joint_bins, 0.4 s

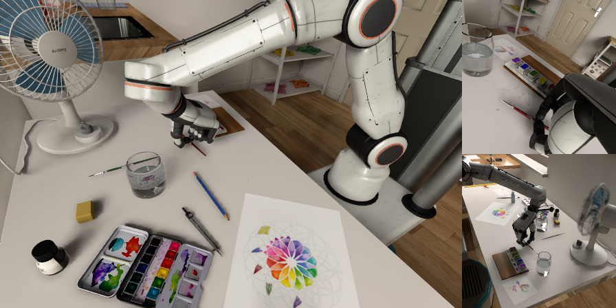R joints 20 26 88 -66 113 116, 499 -299 9, 5 -19 -98, -96 -28 0, 0, tips 24 56 155, 27 77 156, 9 64 89, -15 61 80, -31 57 75. Torso joints 241. Base. Camera 686 247 436, -41 -66 -63, -87 48 7

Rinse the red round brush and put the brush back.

127 129 133 130 120 135 0 128 128 128 128 128 128 128 128 128 128 128 128 128 128 128 128 128 128 128
